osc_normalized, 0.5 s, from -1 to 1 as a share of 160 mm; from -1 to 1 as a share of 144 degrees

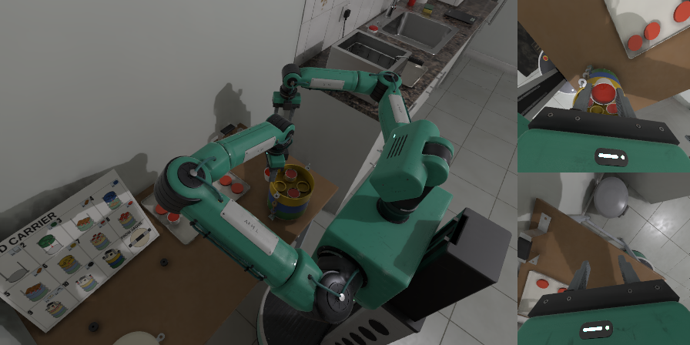R 606 -337 180, 1 0 -100, -73 -68 -1, 55. L 433 -28 226, 1 0 -100, 76 -65 0, 45. Base. Camera 93 538 1034, 36 -52 -78, -76 -65 8

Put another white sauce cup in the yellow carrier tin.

[0.001, 0.002, 0.000, 0.000, 0.000, 0.000, 0.01, -0.118, -0.263, -0.156, 0.001, 0.000, -0.041, 0.24, 0.000, 0.000, 0.000]
